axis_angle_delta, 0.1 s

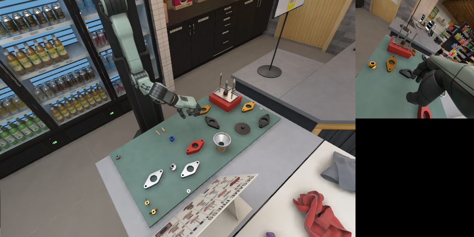R 485 238 983, -2 9 -100, 3 100 9, 42, tips 20 26 149, 31 87 150, 8 87 150, -14 49 79. Base. Camera 1157 55 1685, -68 12 -72, 27 96 -10

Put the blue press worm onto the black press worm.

position: 1.4 -4.6 -2.0; rotation: 0.02 0.03 -1.00 8.0; gripper: 4.2; thumb: 0.0 0.0 0.0; ring: 0.0 0.0 0.0
base: 0.0 0.0 0.0
